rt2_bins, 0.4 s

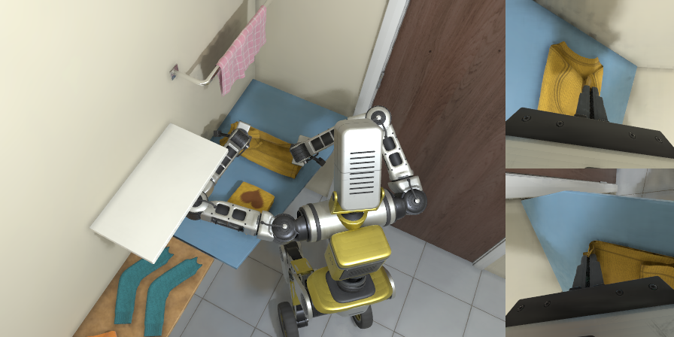R 424 28 32, 54 -28 -80, -67 43 -60, 3. L 535 260 63, 64 -15 -75, 59 -54 60, 3. Base. Camera -485 447 1554, 49 -11 -86, -23 -97 0

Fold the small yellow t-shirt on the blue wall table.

0 126 129 126 118 117 139 255 121 134 118 114 121 138 248 128 128 128
